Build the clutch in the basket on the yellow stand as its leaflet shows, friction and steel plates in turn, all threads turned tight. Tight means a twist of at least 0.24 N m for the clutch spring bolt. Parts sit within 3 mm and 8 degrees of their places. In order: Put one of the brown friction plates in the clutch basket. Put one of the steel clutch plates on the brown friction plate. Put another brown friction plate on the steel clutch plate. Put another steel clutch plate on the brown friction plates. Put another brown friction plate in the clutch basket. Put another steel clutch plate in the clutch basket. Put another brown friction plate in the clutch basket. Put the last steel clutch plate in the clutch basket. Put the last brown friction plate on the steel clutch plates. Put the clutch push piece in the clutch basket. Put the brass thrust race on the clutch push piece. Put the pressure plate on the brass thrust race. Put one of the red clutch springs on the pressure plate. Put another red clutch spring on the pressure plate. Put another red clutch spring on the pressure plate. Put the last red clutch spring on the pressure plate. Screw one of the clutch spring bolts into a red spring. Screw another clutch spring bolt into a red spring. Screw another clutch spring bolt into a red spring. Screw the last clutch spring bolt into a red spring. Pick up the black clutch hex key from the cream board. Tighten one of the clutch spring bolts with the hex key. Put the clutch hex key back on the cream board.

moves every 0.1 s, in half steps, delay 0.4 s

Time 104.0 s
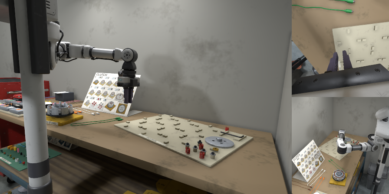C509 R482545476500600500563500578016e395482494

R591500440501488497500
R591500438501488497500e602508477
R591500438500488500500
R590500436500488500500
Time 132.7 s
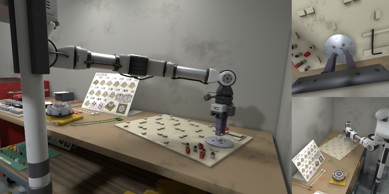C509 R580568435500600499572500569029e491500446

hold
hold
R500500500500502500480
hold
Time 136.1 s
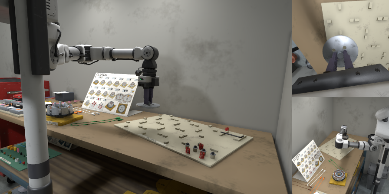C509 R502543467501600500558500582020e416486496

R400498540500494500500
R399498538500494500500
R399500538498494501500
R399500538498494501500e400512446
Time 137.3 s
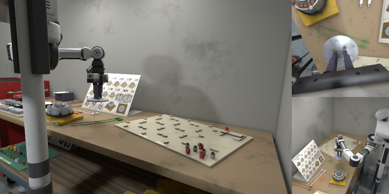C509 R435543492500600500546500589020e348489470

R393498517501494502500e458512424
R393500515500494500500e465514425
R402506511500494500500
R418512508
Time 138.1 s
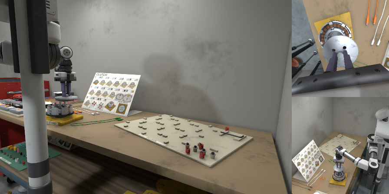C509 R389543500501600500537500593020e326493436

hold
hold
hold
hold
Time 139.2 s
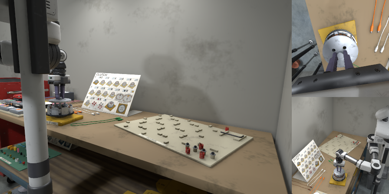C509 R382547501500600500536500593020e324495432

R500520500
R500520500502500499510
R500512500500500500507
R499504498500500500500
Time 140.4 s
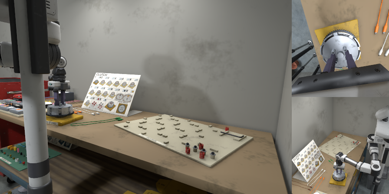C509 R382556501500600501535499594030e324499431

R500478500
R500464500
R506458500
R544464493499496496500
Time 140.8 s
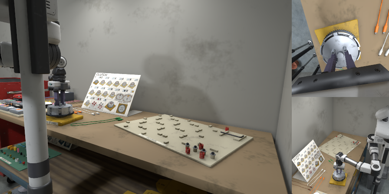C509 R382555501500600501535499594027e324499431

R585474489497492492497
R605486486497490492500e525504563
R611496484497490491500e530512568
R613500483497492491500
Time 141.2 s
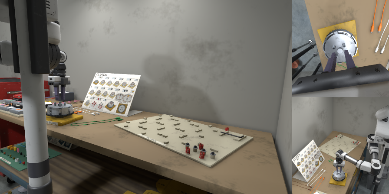C509 R383548501501600501535499594027e324495432

R614500485497492491500
R613502483497490491500
R613500483499490490500
R614500485499490490500
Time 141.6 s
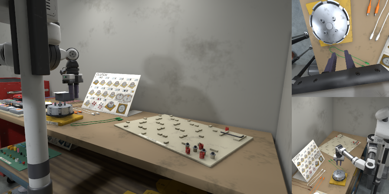C509 R406545498507600499528499596024e329495444

R612500486499490490500
R612500486499490490500
R612500486499492490500
R613500483499492490500e575512561
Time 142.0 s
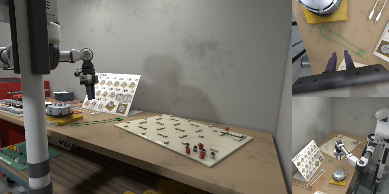C509 R431545494513599498521499598024e339496460

R613498483499490490500e579512557
R612498486499490490500e586506552
R612500486500490489500e591504546
R612500488500490489500e591506540
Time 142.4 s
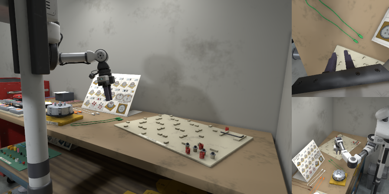C509 R456545492520598497514500599024e354496476

R612500486500490489500
R612500486500492489500
R612500486501492491500
R612498488501490491500
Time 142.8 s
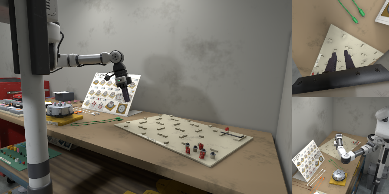C509 R481545488527596498507500600024e373498487

R612498488500490489500
R612498488500490489500
R612500488500490489500
R614500487502490489500
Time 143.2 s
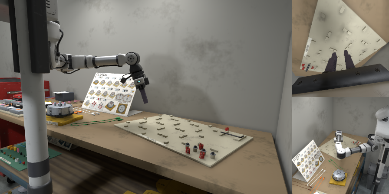C509 R505545486534594500500500600024e394498494

R612498488503490490500
R612498488503492490500
R612498488502492489500
R612498488502490489500
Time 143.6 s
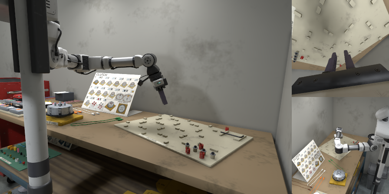C509 R527545483539592502493500600024e415499496

R611498490502490489500
R611498490503490490500
R613498490503490490500
R613498490505490490500
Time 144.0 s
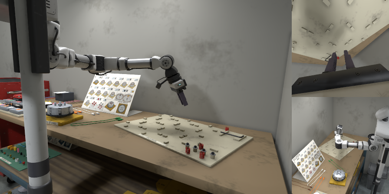C509 R551544480545589506486500599024e437499492

R611504490504490488500
R607520492504490488500
R599540492503490490500
R579560495503490490500
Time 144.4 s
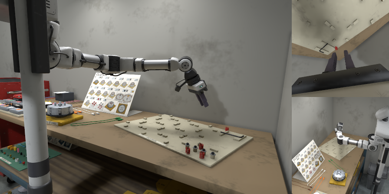C509 R576544478550586511479500598024e457499483

R557574499505492490500
R531568504
R510550505503498497500
R502526506501498497500
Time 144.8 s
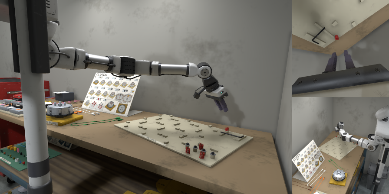C509 R601551475556581517471500596024e477501467

R499510503
hold
hold
hold
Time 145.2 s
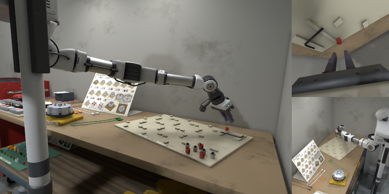C509 R607563474558579520468500595024e484507458

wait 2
R497514503
R493528505497500499500
R493532505
R496526501
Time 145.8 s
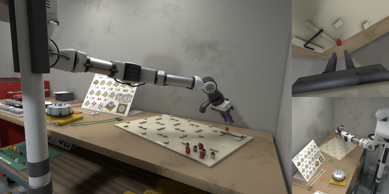C509 R607564475558579520467500595024e483508458

R497520499
R499516498
R500510500
hold
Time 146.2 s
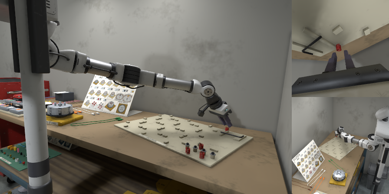C509 R606569476559579519467501594024e482510458

hold
R500500500500500500495
hold
hold
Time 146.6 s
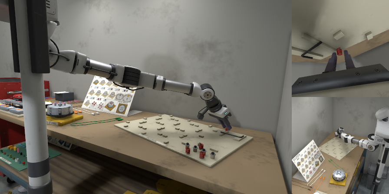C509 R606572475559578519467501594024e482512458

hold
hold
R500500500500500500495
hold
R500500500500500500495
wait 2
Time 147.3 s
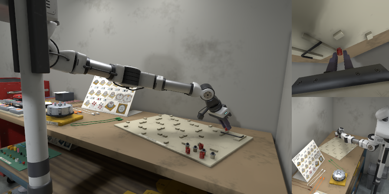C509 R606572475559578519467501595019e483512458

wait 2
R500480500
R498454501
R491426503500502500500
R476410504501506502500
R457408509501508502500
R439418513498510501500
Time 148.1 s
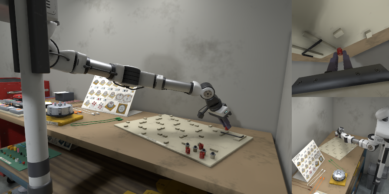C509 R606569475559578519467501594016e482512458

R423436517498510501500
R409452519498510501500
R401472520498510501500e407500567
R397486520498510501500e398510559
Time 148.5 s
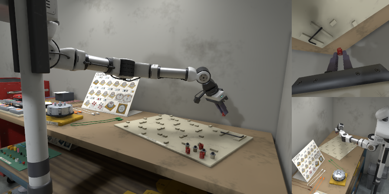C509 R599550477559579518472500596016e476503468

R394498518498508501500
R393500517499508503500
R393504515499510503500
R393502517498510501500
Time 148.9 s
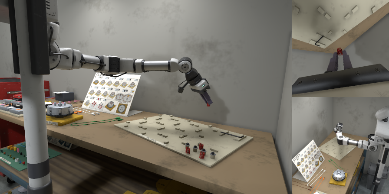C509 R579541481561578513479501598016e457500483

R393502515500510500500
R392502513500510500500
R392502513498510501500
R394500512498508501500
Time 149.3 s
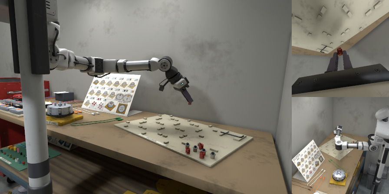C509 R556541484561579509485501599016e435502492

R394500512498508501500
R393502510498510501500
R393502510498510501500
R393500510500510500500
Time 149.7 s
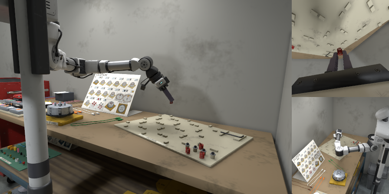C509 R533541487562578505492500600016e411504495

R391500511500510500500
R391500509498510501500
R393500508498508501500
R395500510500508500500e408518439
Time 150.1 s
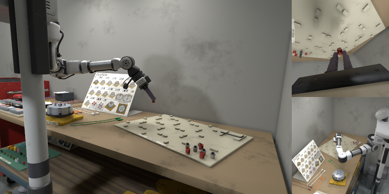C509 R512541489562578501497500600016e387506492

R393500508500510500500e415522433
R393500508498510501500
R393500508498510501500
R393500508500510500500
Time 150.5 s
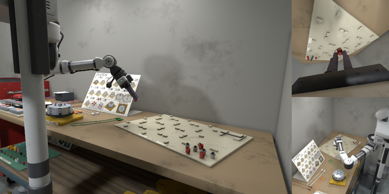C509 R486541490562578497505500600016e364508482

R393500508500510500500
R393500508500508500500
R391500511498508501500
R391500511498510501500
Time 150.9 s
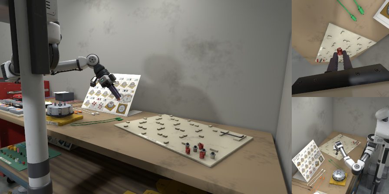C509 R463541492561579493512500599016e346512466

R391500511500510500500
R393500508500510500500
R393500510500508500500
R391502511500508500500
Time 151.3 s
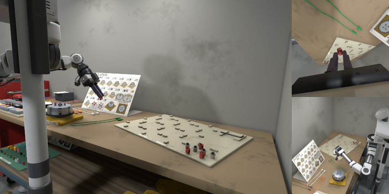C509 R439541493561579489518500598016e334514449

R391502511500510500500
R391500511500510500500
R391500511498508501500
R394502512498508501500
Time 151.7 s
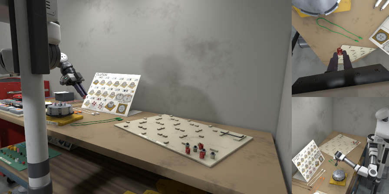C509 R416541495560579485525500597016e328515435

R404508511501508502500
R419514510501508502500e494486489
R451520507e494478496
R482522502e495486493
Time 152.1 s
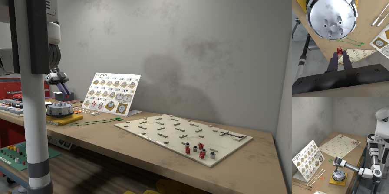C509 R392541496559578480531500595016e326515427

R496516501e498496494
Re499498498
hold
R500500500
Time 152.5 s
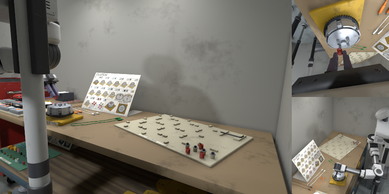C509 R378544498558578478536500593016e324512424

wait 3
R500506500502500499500
R500512500
R500518500
R500522500
